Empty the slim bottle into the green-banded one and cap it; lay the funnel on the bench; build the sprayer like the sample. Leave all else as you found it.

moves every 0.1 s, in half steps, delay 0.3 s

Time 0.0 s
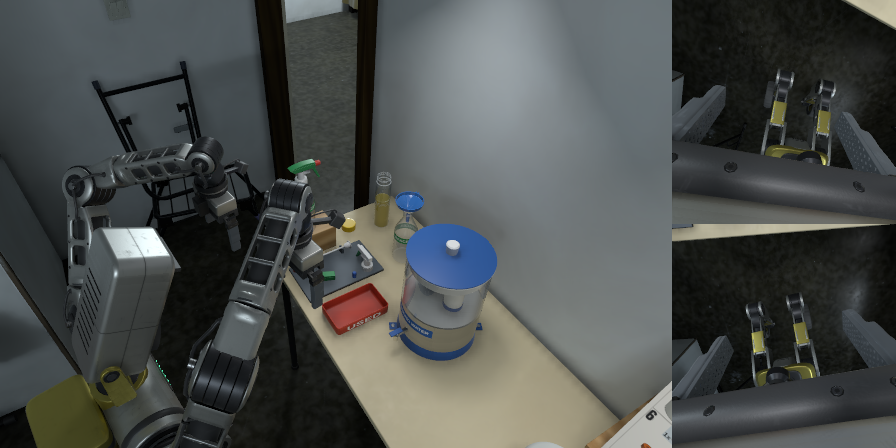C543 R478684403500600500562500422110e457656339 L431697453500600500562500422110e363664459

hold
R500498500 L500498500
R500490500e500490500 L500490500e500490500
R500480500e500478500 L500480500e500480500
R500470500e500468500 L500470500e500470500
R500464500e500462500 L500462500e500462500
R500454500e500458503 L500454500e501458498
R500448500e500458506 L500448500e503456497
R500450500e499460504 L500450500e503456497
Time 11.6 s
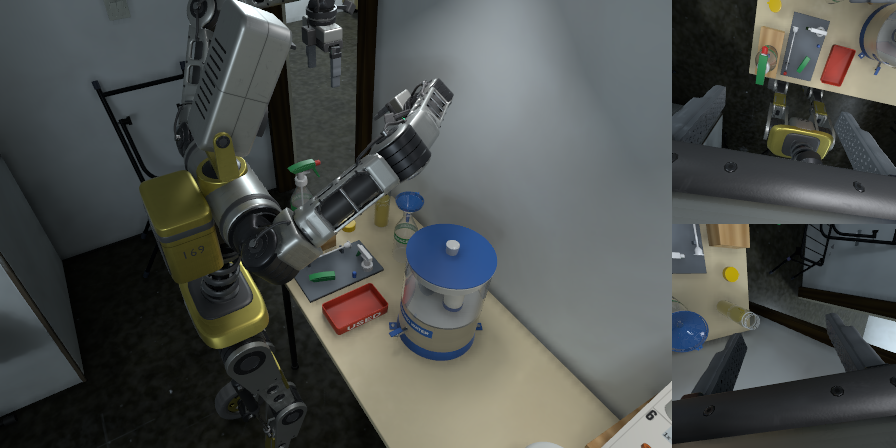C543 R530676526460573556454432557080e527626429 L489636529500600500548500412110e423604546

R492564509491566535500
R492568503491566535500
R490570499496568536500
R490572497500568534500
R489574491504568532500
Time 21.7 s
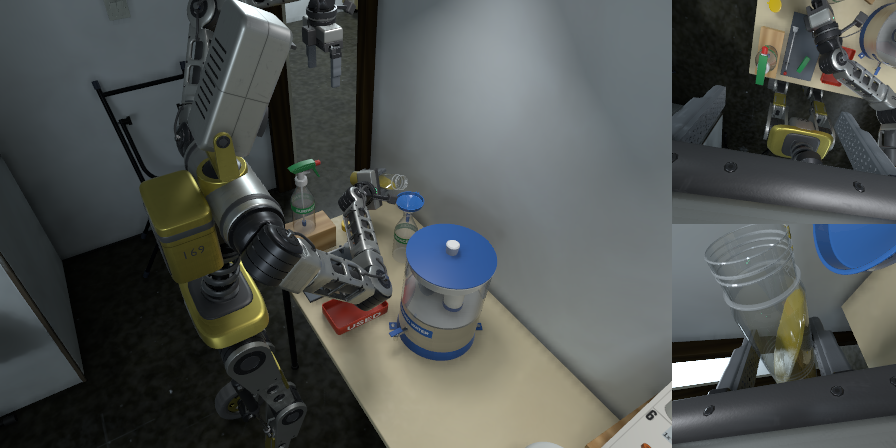C543 R533728546547531583515590458048e515716429 L490636529500600500548500412110e423604546

hold
hold
hold
hold
hold
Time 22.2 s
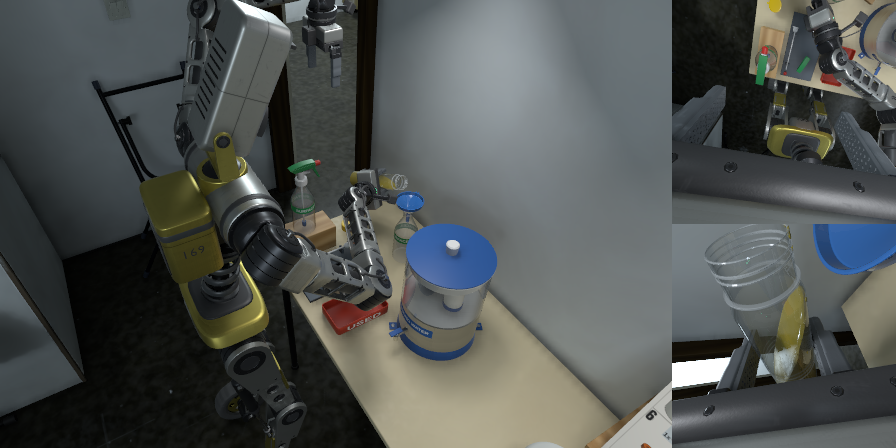C543 R533728546547531583515590458048e515716429 L490636529500600500548500412110e423604546

hold
hold
hold
hold
hold
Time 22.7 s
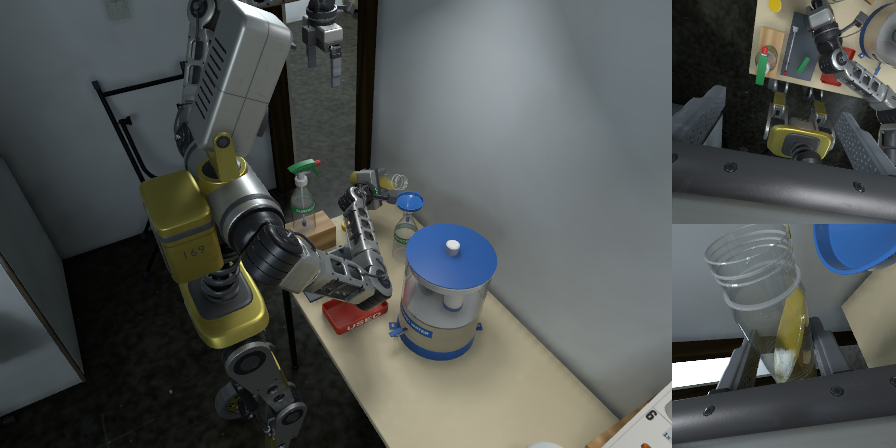C543 R533728546547531583515590458048e515716429 L490636529500600500548500412110e423604546

hold
hold
hold
hold
hold
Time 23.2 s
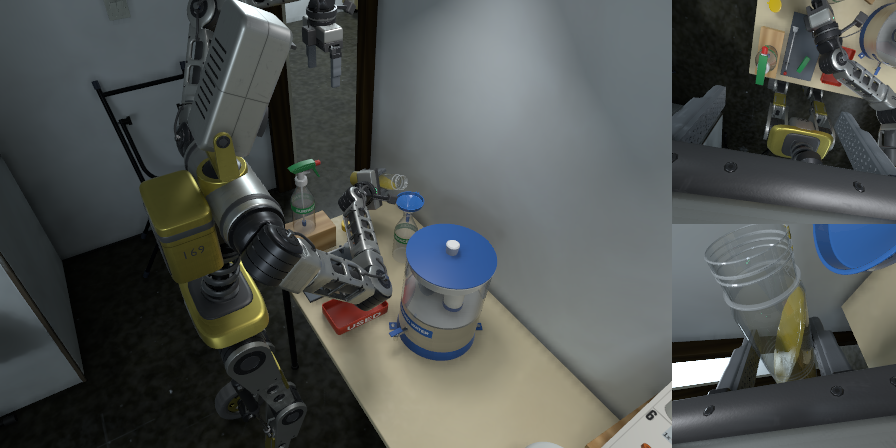C543 R533728546547531583515590458048e515716429 L490636529500600500548500412110e423604546

hold
hold
hold
hold
hold
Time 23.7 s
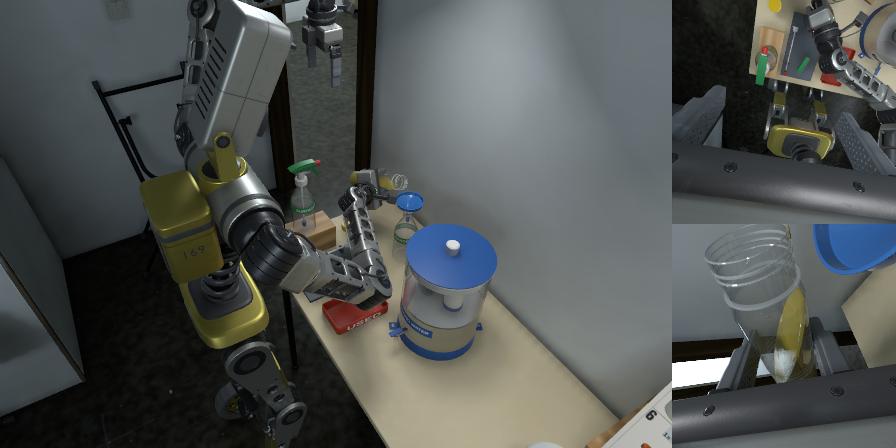C543 R533728546547531583515590458048e515716429 L490636529500600500548500412110e423604546

hold
hold
hold
hold
hold
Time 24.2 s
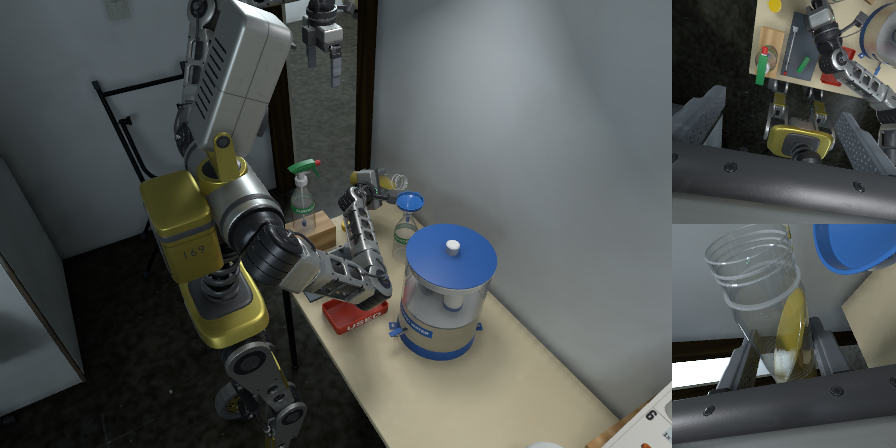C543 R533728546547531583515590458048e515716429 L490636529500600500548500412110e423604546

hold
hold
hold
hold
hold
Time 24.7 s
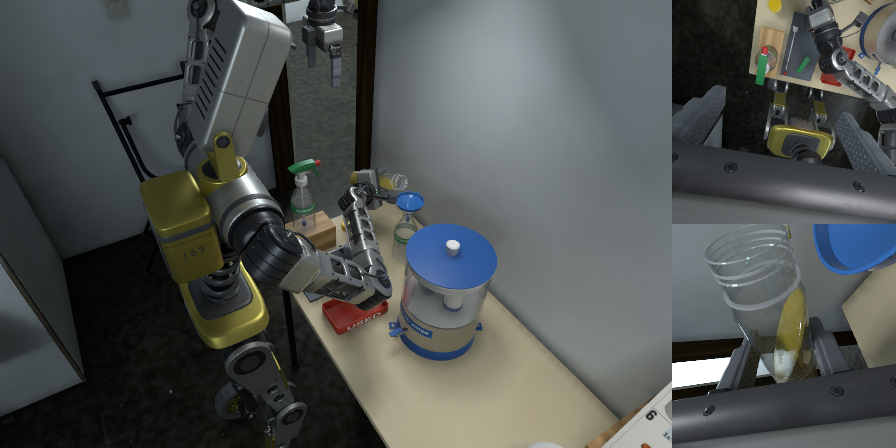C543 R533728546547531583515590458048e515716429 L490636529500600500548500412110e423604546

hold
hold
hold
hold
hold
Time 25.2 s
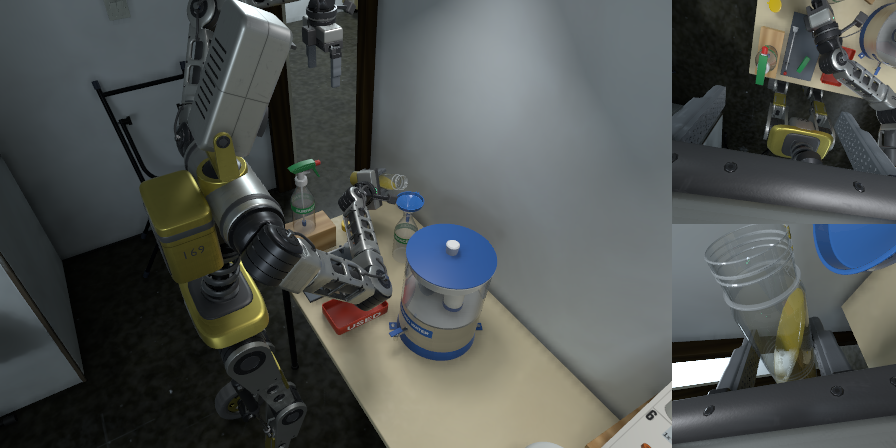C543 R533728546547531583515590458048e515716429 L490636529500600500548500412110e423604546

hold
hold
hold
hold
hold
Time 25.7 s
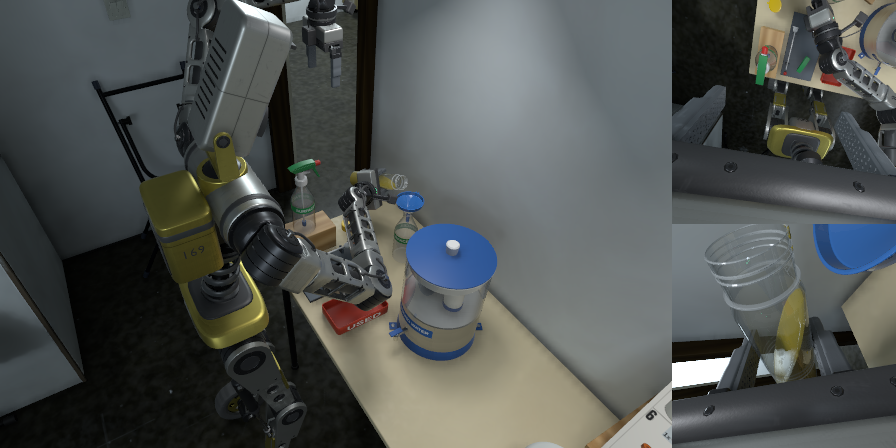C543 R533728546547531583515590458048e515716429 L490636529500600500548500412110e423604546

hold
hold
hold
hold
hold
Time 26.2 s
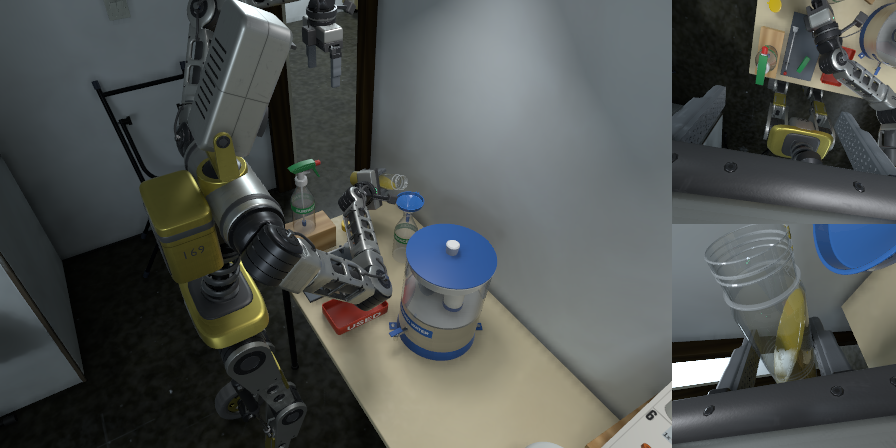C543 R533728546547531583515590458048e515716429 L490636529500600500548500412110e423604546

hold
hold
R500498500503500503500
R497496500508500507500
R496496499512500510500e497506492
